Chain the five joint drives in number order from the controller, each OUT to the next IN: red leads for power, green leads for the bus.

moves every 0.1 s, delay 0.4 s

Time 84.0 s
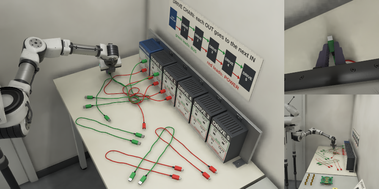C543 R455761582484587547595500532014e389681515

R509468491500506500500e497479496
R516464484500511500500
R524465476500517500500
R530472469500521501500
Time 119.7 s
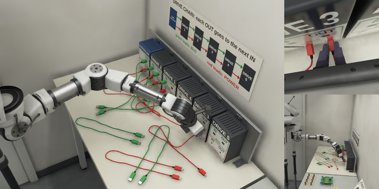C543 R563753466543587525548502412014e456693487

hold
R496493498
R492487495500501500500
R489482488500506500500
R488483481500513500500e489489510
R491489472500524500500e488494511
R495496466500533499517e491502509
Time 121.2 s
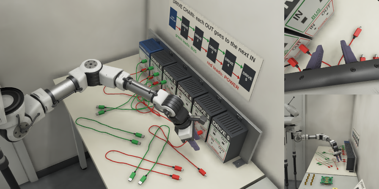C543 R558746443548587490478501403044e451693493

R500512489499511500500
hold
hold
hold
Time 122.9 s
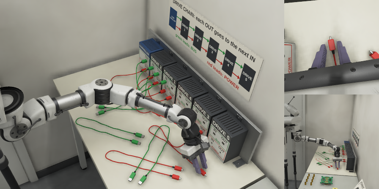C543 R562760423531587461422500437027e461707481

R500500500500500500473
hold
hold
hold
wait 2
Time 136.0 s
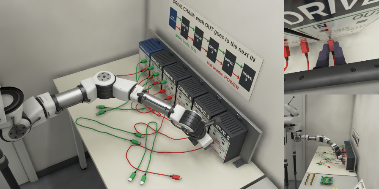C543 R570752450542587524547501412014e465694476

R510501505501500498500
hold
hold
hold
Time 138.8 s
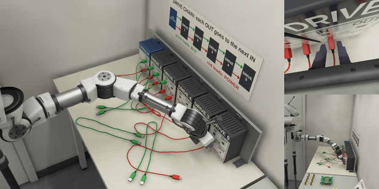C543 R570750450543587524547501412027e465693476

R457501465499524500500e479499523
R456504465499525500500e481504520
R457506467500524500500e483505517
R461509468499523500500e486505513
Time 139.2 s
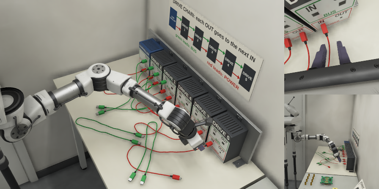C543 R559746441546587517532502405027e459690484

R465515472499520500500
R473515479499516500500
R481513484500511500500
R490508491500506500500
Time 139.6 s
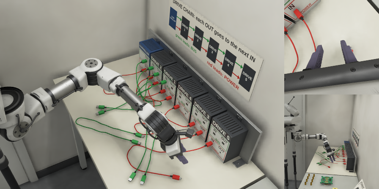C543 R542746427550587500499501400044e451690493

R496504496
hold
hold
hold
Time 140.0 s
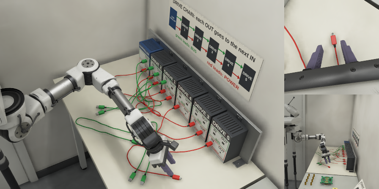C543 R531751419549586489478500402044e447694496

R504503500500500500483
R508508500
R511512499
R511514499
R509514498
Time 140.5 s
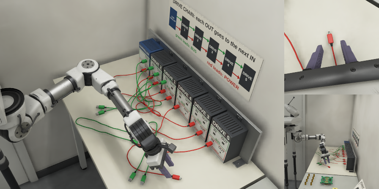C543 R529753417549586487475500403044e447694496

R507513498500501500500
R505510499
R503507500
R501504500
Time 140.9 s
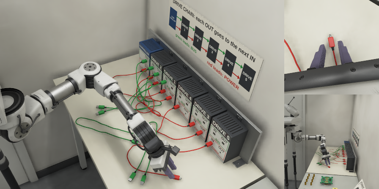C543 R532756417548587487475500403031e449697495

hold
hold
hold
R500500500500500500473
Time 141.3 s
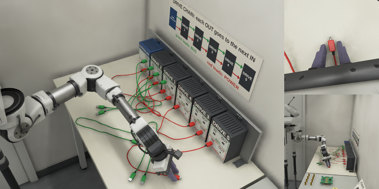C543 R535761416548587487474500404027e450700493

hold
hold
hold
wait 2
R500495500
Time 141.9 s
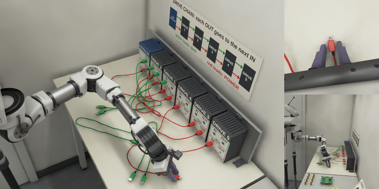C543 R535762416548587487474500404020e450700493

R500488501500499500500e501490502
R500480506500498500500e498484503
R500475515500495500500
R501472527500492500500
R501474538500489500500
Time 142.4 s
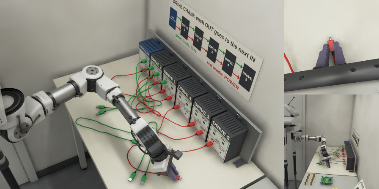C543 R535761416548587487474500404014e450700493

R501481547500486501500e480487515
R502488552500484501500e480491515
R502495554500483500500e481495513
R502499555500482500500e479498514
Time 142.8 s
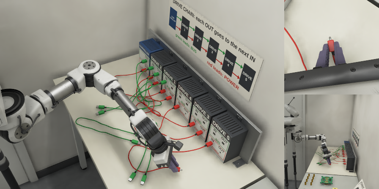C543 R535753420549586489478500402014e448694496

R502504556500482500500e482501511
R503502557500483500500e483499510
R502503557501483500500e483500510
R501503556500482500500e487501507
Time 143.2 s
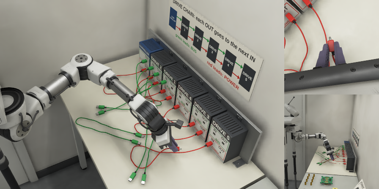C543 R536746442550587500501500400014e439690502

R503503553500483500500e489502506
R505504550500485500500e492501504
R509505542501489500500
R514510532501492500500
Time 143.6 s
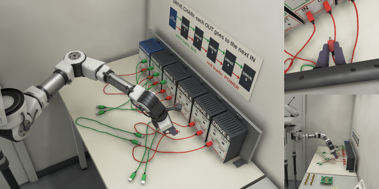C543 R536747462549587511522500402014e432691506

R518510520
R516509512
R511506506
R505503503
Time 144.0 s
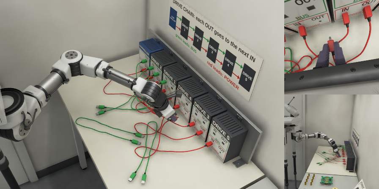C543 R537749484545587522544500410014e429691507

hold
R500500500
hold
hold
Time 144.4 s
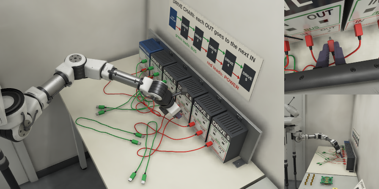C543 R543752491544587524547500412014e433694506

R503500501500500501500
R506500503
R507500503501500501500
R506500503
R506500503
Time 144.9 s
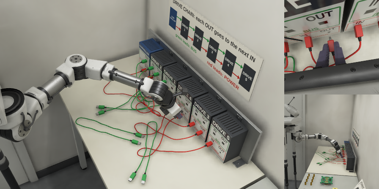C543 R544753491544587524547500412014e433695505

R507500504
R507500504e505499497
R508501504e505499497
R509501505e505499497
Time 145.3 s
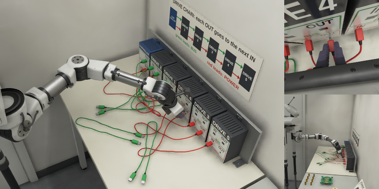C543 R546753492543587525547502412014e436695504

R511501506
hold
hold
R503501501
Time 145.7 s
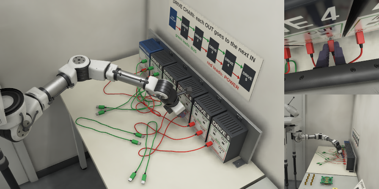C543 R548753493542588524547502412014e437694503

R499500499
R498500499
hold
hold
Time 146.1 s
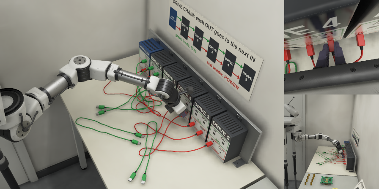C543 R549753493541588524547502412014e438694502

R500500500
R500500500499500500513
hold
R500500500
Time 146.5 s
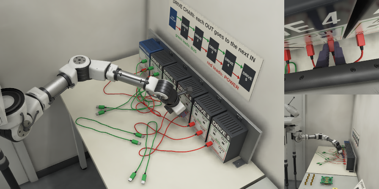C543 R549753493543587525547502412014e437695503

hold
hold
hold
hold
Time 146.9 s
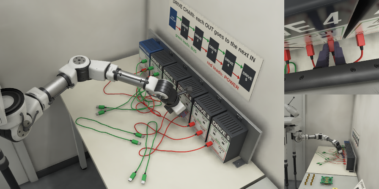C543 R549753493543587524547501412014e437695503

hold
R496490498
R490480495500500500504
R484467492e488479506
R480462490500499501505e486474506
R475465492500494501500
R470473497499487501512
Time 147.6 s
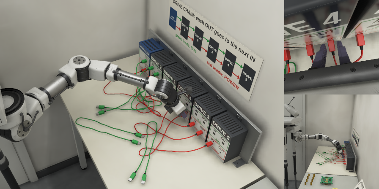C543 R548752493543587524547501412027e437695504

R464488504499477502500
R459498509498469502500e488489504
R455506512498463502500e489493504
R452508515498460502500e489494504
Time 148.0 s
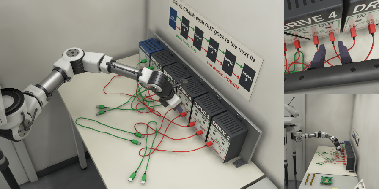C543 R540738490542587526550501413032e431686506

R452509515497459502500e491500504
R452508515497459501500e489501505
R452506515497460501500e486502506
R452505515497460501500e484494505
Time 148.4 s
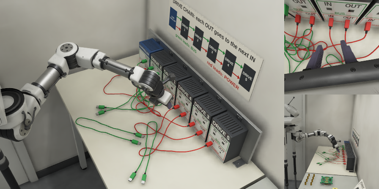C543 R527735491531588536575501433044e426681508

R452505515497459501500e482487504
R452505515497459500500e479476502
R452507515497459499500e475484504
R452510515497460499500e473496506
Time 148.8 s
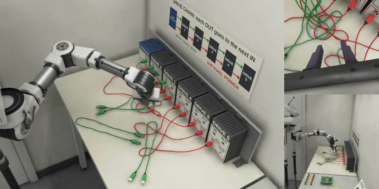C543 R505738498505590544599500489044e421681510

R453514514497460499500e470497506
R454516515498461499500e468492504
R456518514498463499500e468496504
R461521512498467499500e469501504
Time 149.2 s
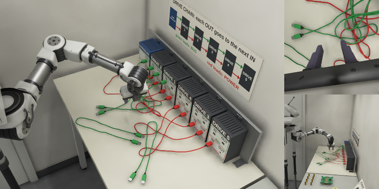C543 R486740503482591537590500544044e412675511

R470521508499475499500e483477495
R480518505500483499500e502446482
R490509504500490499500e509450481
hold
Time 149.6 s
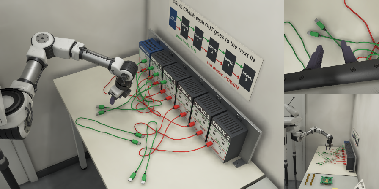C543 R467746509468593521555500584044e400673513

R500501501
hold
hold
R494504502500500500485
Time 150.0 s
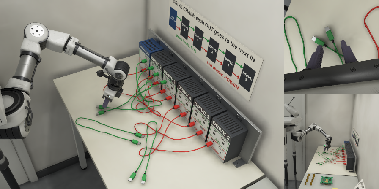C543 R458753511465593512531500595044e398659509

R489508504
R485512505500499500500
R485513505e493501501
R489514504501499500500e498499500
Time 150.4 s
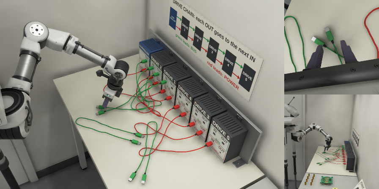C543 R458753511465593510529500596044e398659508

R495511502e505496498
R501508500e508497498
R503505499e508497498
R503502499e505498499
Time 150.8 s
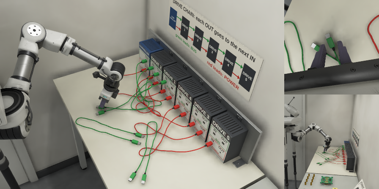C543 R453757513465593510528500596029e394660509

Re503499499
hold
hold
hold
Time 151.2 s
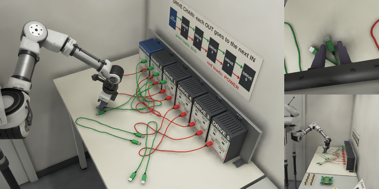C543 R452761513465593511528499596029e396658508

R500500500500500500471
hold
hold
hold
hold
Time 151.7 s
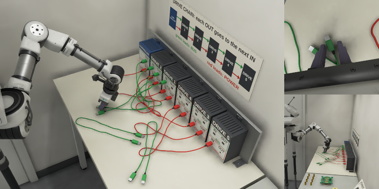C543 R452761513465593511528499596029e397658508

hold
R500496500
R501488500e492503502
R503476500500504500500e487505503
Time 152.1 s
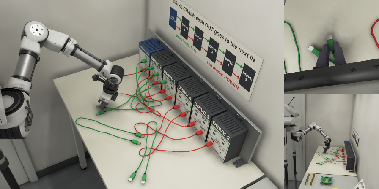C543 R452761513465593511528499596014e397658508

R508465500499509500500e485507504
R516461500500516500500e491511505
R524465500500524500500e499519508
R532474499501532501500e510516506
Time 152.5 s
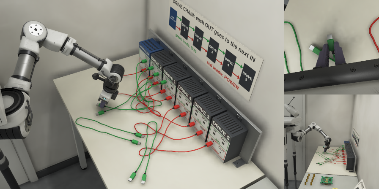C543 R453758513465593511528499596014e396658508

R537484499501538501500e518506501
R541491499501541500500e519511502
R541494499500541500500e515518505
R541494499500541500500e513515504
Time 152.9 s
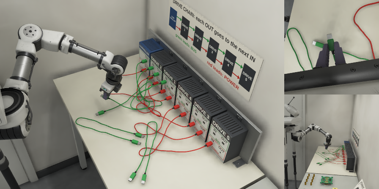C543 R460744513469593518552500586014e391663510

R541494500501541499500e512505500
R541494500501542499500e510502499
R541494499501542499500e508504500
R541494499500541500500e508504500
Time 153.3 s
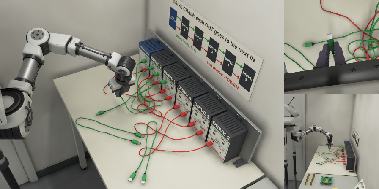C543 R474740513481593531586500551014e398668512

R541494499500541500500
R541493500501541500500
R541494500501542499500e508513502
R540494500501540499500e511512501
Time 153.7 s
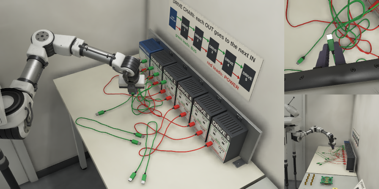C543 R492737513504593536599500489014e403670512

R539496501500537499500e514513500
R537500503500530499500e519513498
R533505507500521499500
R527508508501511500500
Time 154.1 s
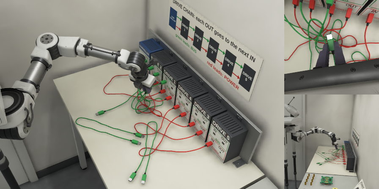C543 R509735513523593528577500437014e407674512

R520509509
R513507506
R506503504500500499500
hold
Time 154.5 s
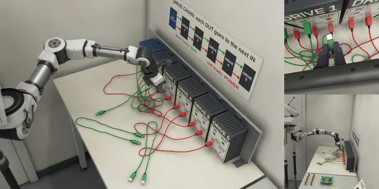C543 R523736515532593517549499413014e414679512

hold
hold
hold
R503500501500500501500
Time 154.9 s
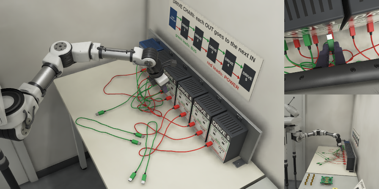C543 R528738518532593517548500412014e419682510

R505500502501501502500
R507500502
R507500504
R507500504
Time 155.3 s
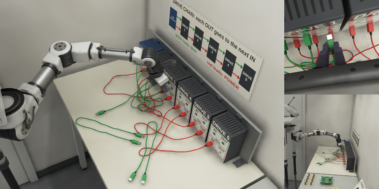C543 R528738518532593517548500412014e419682511

R507500504
R508501504
R509501504
R509501504
